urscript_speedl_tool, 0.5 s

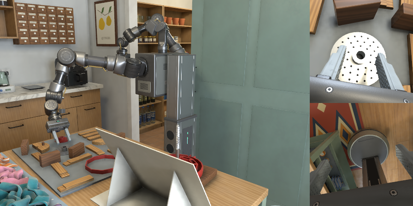R -245 210 2080, 0 100 0, 68 0 73, 110. L -477 501 1302, 44 71 -55, -78 0 -63, 51. Base. Camera 563, 0 22 97, 100 0 0

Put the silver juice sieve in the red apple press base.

speedl(in_tool([0.000, 0.000, 0.000, 0.00, 0.00, 0.00]), a=5) # right
rq_move(0) # right
speedl(in_tool([-0.018, 0.001, 0.048, 0.00, 0.00, 0.01]), a=5) # left
rq_move(138) # left
set_base([0.000, 0.000, 0.000])
